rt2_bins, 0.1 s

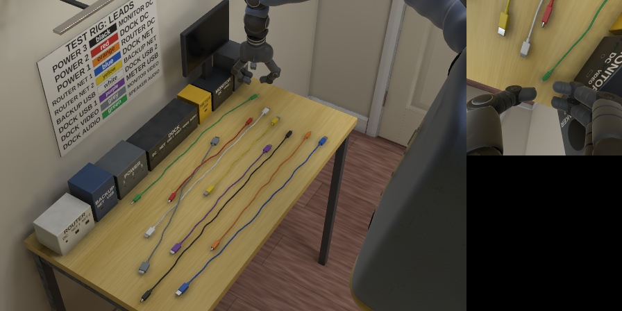R 852 -667 79, 7 -15 -99, 93 36 1, 25, tips 0 -24 159, 15 23 160, -15 23 161. Base. Camera -13 810 1370, 39 -61 -69, -84 -55 0

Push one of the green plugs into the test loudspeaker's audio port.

0 127 129 124 127 128 113 213 128 128 128 128 128 128 128 128 128 128 128 128
